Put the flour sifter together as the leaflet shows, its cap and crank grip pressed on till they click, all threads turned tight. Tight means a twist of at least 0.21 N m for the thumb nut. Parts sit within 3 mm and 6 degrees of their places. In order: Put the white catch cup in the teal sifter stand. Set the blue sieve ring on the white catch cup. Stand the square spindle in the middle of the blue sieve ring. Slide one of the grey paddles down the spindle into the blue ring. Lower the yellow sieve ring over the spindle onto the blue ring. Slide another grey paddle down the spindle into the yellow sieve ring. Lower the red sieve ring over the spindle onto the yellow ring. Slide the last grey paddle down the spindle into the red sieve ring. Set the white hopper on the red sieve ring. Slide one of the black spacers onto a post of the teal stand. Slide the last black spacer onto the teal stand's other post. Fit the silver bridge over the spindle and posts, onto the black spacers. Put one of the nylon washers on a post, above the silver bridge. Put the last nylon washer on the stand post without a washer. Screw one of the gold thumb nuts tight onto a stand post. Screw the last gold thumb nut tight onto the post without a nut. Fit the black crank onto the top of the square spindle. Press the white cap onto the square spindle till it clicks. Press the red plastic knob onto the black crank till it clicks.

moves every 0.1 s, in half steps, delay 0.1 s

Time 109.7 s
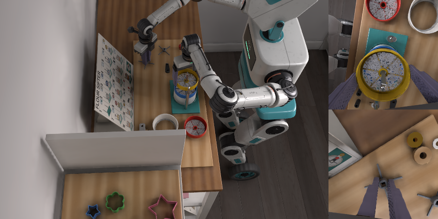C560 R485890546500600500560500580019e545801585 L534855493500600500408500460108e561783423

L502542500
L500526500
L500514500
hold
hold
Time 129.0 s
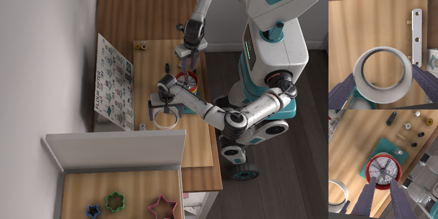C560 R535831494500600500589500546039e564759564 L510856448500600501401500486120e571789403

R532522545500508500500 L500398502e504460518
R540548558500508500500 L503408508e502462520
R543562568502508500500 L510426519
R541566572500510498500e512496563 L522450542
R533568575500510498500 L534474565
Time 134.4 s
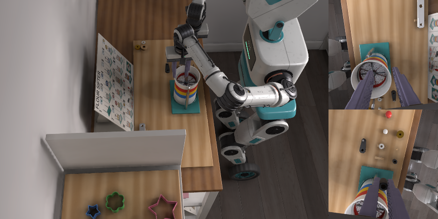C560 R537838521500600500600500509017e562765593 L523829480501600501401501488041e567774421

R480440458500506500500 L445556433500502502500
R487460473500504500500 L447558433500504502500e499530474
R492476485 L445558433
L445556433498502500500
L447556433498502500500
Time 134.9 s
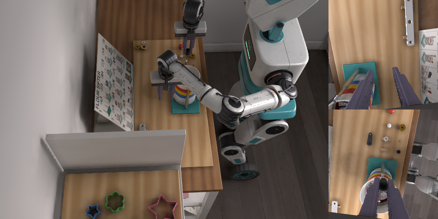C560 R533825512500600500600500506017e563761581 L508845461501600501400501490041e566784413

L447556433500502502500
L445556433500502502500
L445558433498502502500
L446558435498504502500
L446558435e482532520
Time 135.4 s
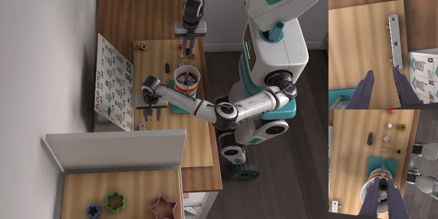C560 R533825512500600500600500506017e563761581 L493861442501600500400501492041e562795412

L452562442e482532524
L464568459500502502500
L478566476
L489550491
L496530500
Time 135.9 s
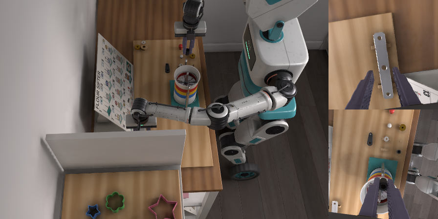C560 R533825512500600500600500506017e563760581 L484880430501600501400501494041e557807418

hold
L500502500
hold
hold
R500516500
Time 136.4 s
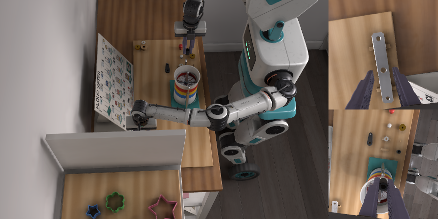C560 R533825512500600500600500506017e563760581 L484881430500600501400500494041e558807418

R500534500
R498544500
R498544500
R500534500
R500526500
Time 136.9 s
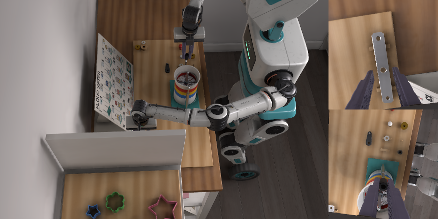C560 R533835512500600500600500506017e561763582 L484881430500600501400500494041e558807418

R502530500
R500538500
R500544500
R500546500e494510499
R500534500
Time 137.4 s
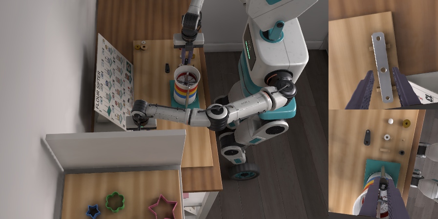C560 R533845512500600500600500506017e558767582 L484881430500600501400500494041e558807418

R500520498
R500508500
hold
R500500500
hold
R500500500500500500512
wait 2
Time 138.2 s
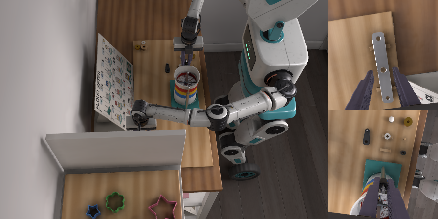C560 R533849512500600500600500506017e558768582 L484881430500600501400500494041e558807418

hold
R500498500
R500484500
R500466500
R500444500
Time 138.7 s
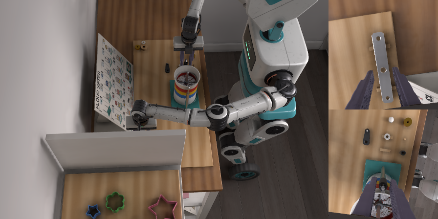C560 R533847512500600500600500506029e558767582 L484881430500600501400500494041e558807418

R500428500500500500510
R505434506
R511452511
R521488526
R532520541e516494545
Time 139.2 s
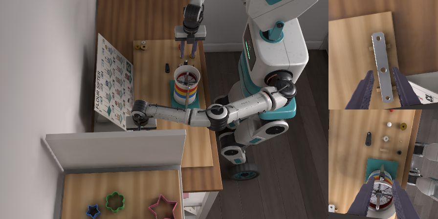C560 R534832513500600500600500506039e562763583 L484881430500600501400500494041e558807418

R543546552
R548562558
R541578552
R534590539 L500500500
R520600522e485526513
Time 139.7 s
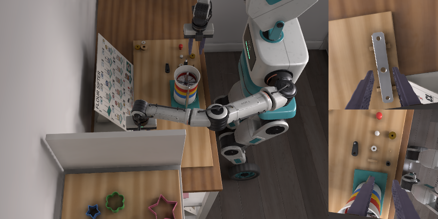C560 R546848528500600500600500506039e565767600 L484881430500600501400500494041e558807418

R509604511
R502600504
R500590500
R500568500
R500544500
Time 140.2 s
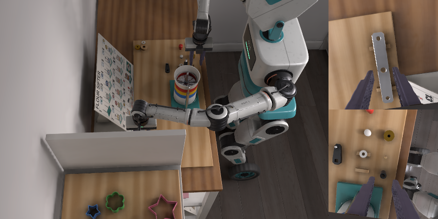C560 R548874530501600500600499506039e557775597 L484881430500600501400500494041e558807418

R500522500
hold
hold
hold
R500500500
R500502500e502494496
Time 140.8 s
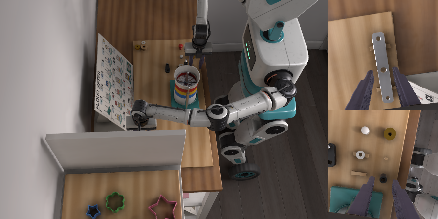C560 R548878530500600500600500506039e556777597 L484881430500600501400500494041e558807418

R500510500
R500520500
R500532500
R500536500
R500530500
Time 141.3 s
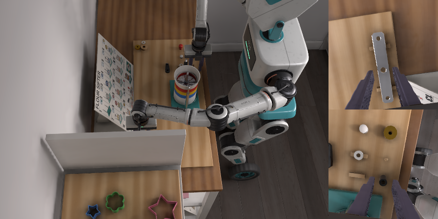C560 R548885530500600500600500506039e554779594 L484881430500600501400500494041e558807418

R500522500500500500462
R500512500
R500506500
hold
hold
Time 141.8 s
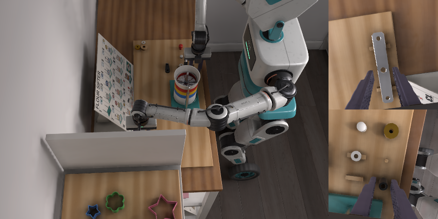C560 R548888530500600500600500506018e553781594 L484881430500600501400500494041e558807418

hold
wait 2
Re499508506
Re494530517
Re492542525
Re492548525
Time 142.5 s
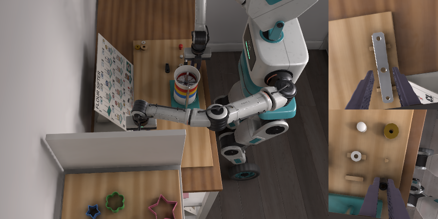C560 R548888530500600500600500506017e552786597 L484881430500600501400500494041e558807418

R502498500e494546523
R500486500e500520516
R500470500
R500446500
R500424500
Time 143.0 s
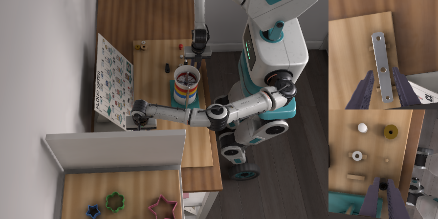C560 R548883530500600500600500506017e553789601 L484881430500600501400500494041e558807418

R500408500
R502402500
R500400500
R500400498e524454504
R497408490
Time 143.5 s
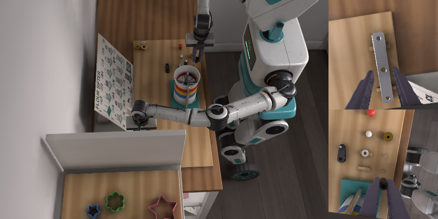C560 R548857530500600500600500506017e559778604 L484881430500600501400500494041e558807418

R494420475
R489438449
R483456425
R479466410
R479470406e489482407
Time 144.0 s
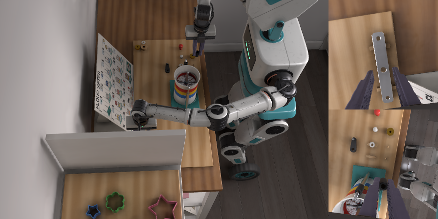C560 R546840520501600501600499506017e558771593 L484881430500600500400500494041e558807418

R479472406e495484406
R477470404
R477470404
R477472406
R477474412
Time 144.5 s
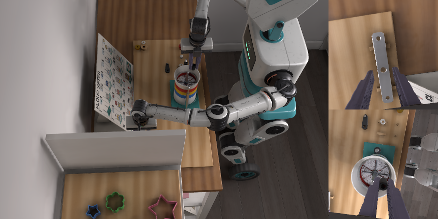C560 R539830491501600501600499506017e557769560 L484881430500600500400500494041e558807418

R480476422
R486482443
R491490465
R494494482
hold
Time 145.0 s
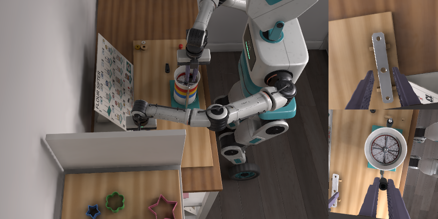C560 R536825474501600501600499506017e561771543 L484881430500600500400500494041e558807418

hold
hold
R500518500 L500514500
R500534500 L500528498
R500542500 L500532498
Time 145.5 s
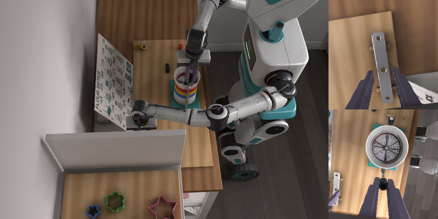C560 R536827474500600500600500506017e560771544 L484882430500600501400500494041e557808418

R500544500 L500526500500502500460
R500536500 L500518500
R500528500 L500508500
R500530500
R500538500 L500500500
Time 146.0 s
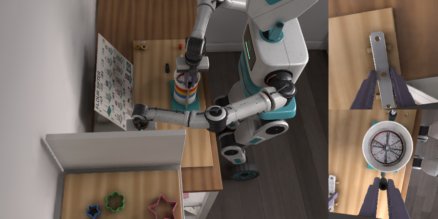C560 R535837474500600500600500506017e557775546 L484888430500600501400500495028e557811419

R500542500e493510507
R500546500e492510505
R500534500
R500520500
R500510500
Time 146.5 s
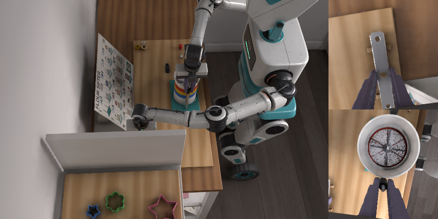C560 R536848474500600500600500506017e555778547 L484888430500600501400500495027e557811419

hold
hold
R500500500500500500511
hold
hold
hold
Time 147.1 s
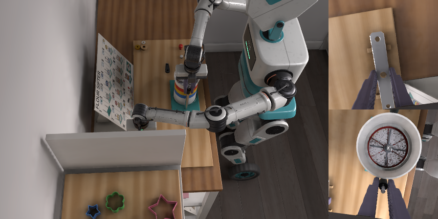C560 R536849474500600500600500506028e555779547 L484888430500600501400500495027e557811419

R500492500 L500492500
R500478500 L500478500
R500456500 L500456500
R500432500 L502434504e504458498
R498422504500500500514 L509416511e507450493
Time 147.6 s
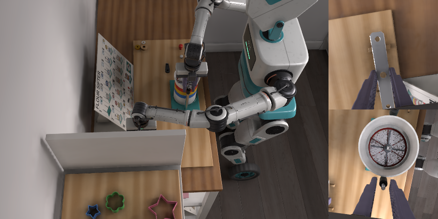C560 R535844474500600500600500506028e556777547 L484883430500600501400500495027e557809418

R497424510 L516406519
R488444525 L525410532
R476476544500498500500 L534418545
R466506564 L544430556
R459528576500498500500 L550442563e519460488
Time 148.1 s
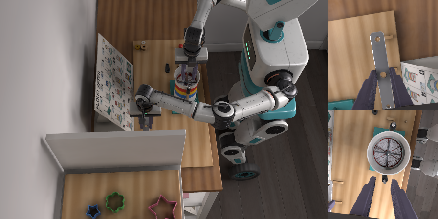C560 R533827480500600500600500506042e558771550 L489860437500600500400500495027e561796414

R456538583 L557454569e517460492
R456540585 L559460573e512470497
R456540585502498500500 L559462575
R456540585 L559464575
R456540585500498500500 L560464577
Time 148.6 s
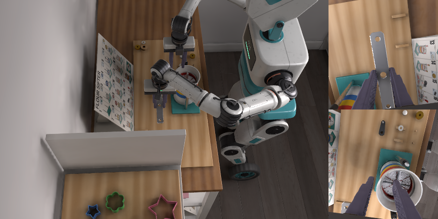C560 R521837502500600500600500508042e552775570 L504846456499600500400499495027e565786412

R456538585e498518564 L560464577
R456538587 L560464577
R456538585502498500500 L559462575e501466528
R456540585 L559464573500498498500e501464532
R456540585500498502500 L557464573e499468536
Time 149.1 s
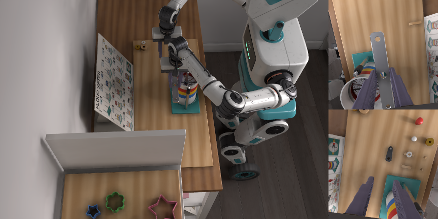C560 R508848526500600500600500510042e551782588 L521836477500600500400500495027e566779417

R456538585 L551470565e499476534
R456538585 L541482552e501482526
R454540585502498500500 L530498535
R454538583 L516516519
R456540585500498500500 L505520508
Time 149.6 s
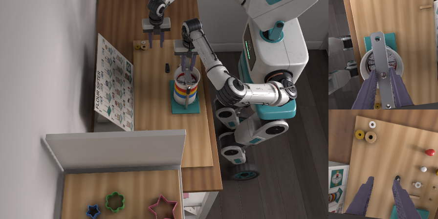C560 R496859550500600500599500511042e552789599 L533830492500600500400500494027e566772425

R456540585
R456540585 L500502500
R456540583502498502500
R461548572
R471560555
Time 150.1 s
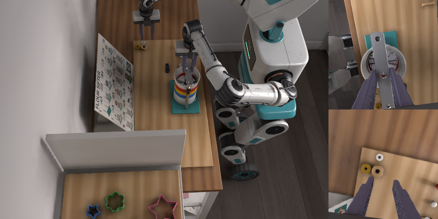C560 R484870573501600500599500513042e552798604 L534833493500600500400500494027e565774425

R481560536500498502500
R490548517
R496528504
R500512498
hold
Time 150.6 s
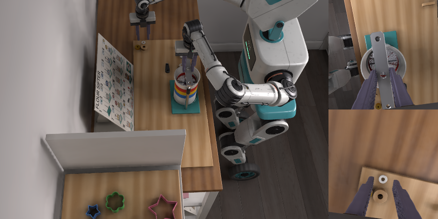C560 R479884582500600500599500514042e550806603 L534833493500600500400500494027e565774425

hold
hold
R500514500 L500512500500502500500
R500530500 L500524500500504500500
R500534498 L498526500
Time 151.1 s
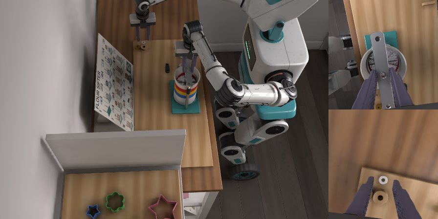C560 R479886582500600500599500514042e550806603 L534835493500600500400500495027e565774425

R500528498500500500460 L498522500
R502516500500500500460 L502524500
R500508500500500500460 L500526500
L500522500
R500502500500500500475 L500518500
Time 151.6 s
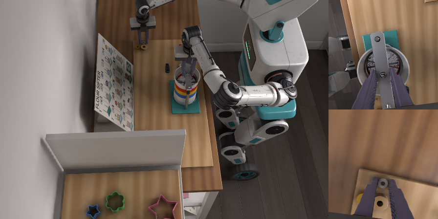C560 R479891581500600500599500514020e550809603 L534842493500600500400500496027e563777424

hold
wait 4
L500500500500500500511
hold
hold
hold
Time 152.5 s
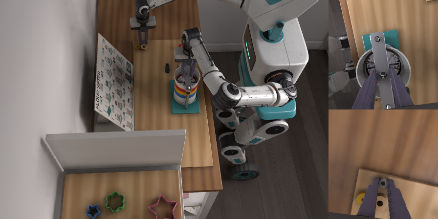C560 R479891581500600500599500514020e550810603 L534844493500600500400500496027e563779424

hold
hold
R500494500 L498492500
R500480500 L498476500e506484503
R500458500500498500500 L500454500e511476505
R504438496500494500500e504462502 L502434498e513472507
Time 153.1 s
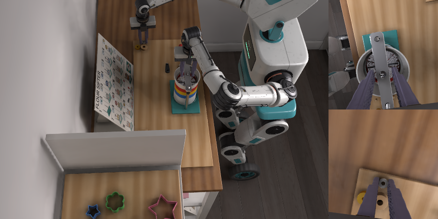C560 R479889581500600500599500514020e550808603 L534841493500600500400500496038e563777424

R514430483500488500500 L503434486e516476496
R529434465500484498500 L505452465e520484476
R541442446500480498500 L508474437e525498451
R550448435500478498500 L512492412e533510428
R556450430500480498500 L514502396e540518418
